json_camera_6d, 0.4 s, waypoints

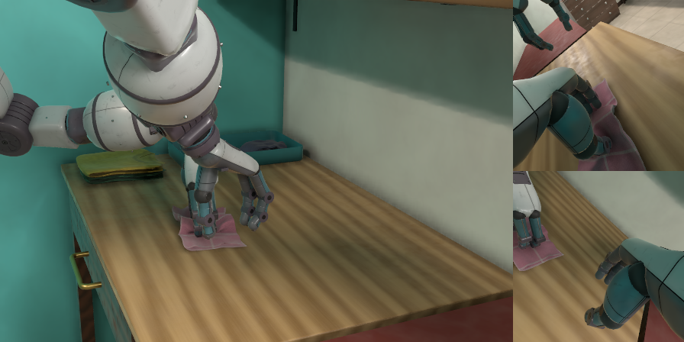R -47 89 1113, -2 96 30, 79 -17 59, 62, tips 21 17 153, 30 99 155, 6 99 155. L -125 108 1378, -1 95 31, -28 -30 91, 58, tips 21 -19 152, 30 -98 153, 6 -97 153. Base. Camera 543, 1 -95 -30
{"right": {"position": [-0.047, 0.089, 1.113], "rotation": [-0.616, -0.242, 0.749, 0.787, -0.170, 0.593], "gripper": 0.062, "thumb": [0.021, 0.017, 0.153], "index": [0.030, 0.099, 0.155], "middle": [0.006, 0.099, 0.155]}, "left": {"position": [-0.125, 0.108, 1.378], "rotation": [-0.961, 0.080, -0.264, -0.276, -0.299, 0.913], "gripper": 0.058, "thumb": [0.021, -0.019, 0.152], "index": [0.030, -0.098, 0.153], "middle": [0.006, -0.097, 0.153]}, "base": [0.000, 0.000, 0.000]}

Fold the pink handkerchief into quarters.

{"right": {"position": [-0.047, 0.089, 1.113], "rotation": [-0.616, -0.242, 0.749, 0.787, -0.170, 0.593], "gripper": 0.062, "thumb": [0.021, 0.016, 0.153], "index": [0.030, 0.099, 0.155], "middle": [0.006, 0.100, 0.154]}, "left": {"position": [-0.125, 0.110, 1.379], "rotation": [-0.961, 0.078, -0.264, -0.275, -0.300, 0.914], "gripper": 0.000, "thumb": [0.024, -0.060, 0.144], "index": [0.030, -0.073, 0.150], "middle": [0.006, -0.083, 0.152]}, "base": [0.000, 0.000, 0.000]}
